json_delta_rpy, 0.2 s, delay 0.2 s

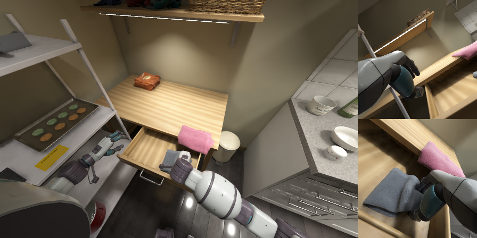R 442 54 739, -4 1 -100, 99 -12 -4, 69, tips 22 14 153, 29 103 154, 6 104 154. L 453 430 876, 71 -22 -67, -63 22 -74, 40, tips 21 -28 153, 30 -88 154, 6 -88 154. Base. Head 12 48. Camera 151 16 1506, 66 14 -74, 21 -98 0

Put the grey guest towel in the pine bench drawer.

{"right": {"position": {"x": 0.6, "y": 0.4, "z": -1.0}, "grip": 0.67, "thumb": {"thumb_x": 0.0, "thumb_y": -1.2, "thumb_z": 0.0}, "index": {"index_x": -0.1, "index_y": 2.4, "index_z": 0.0}, "middle": {"middle_x": 0.0, "middle_y": 1.6, "middle_z": -0.1}}}
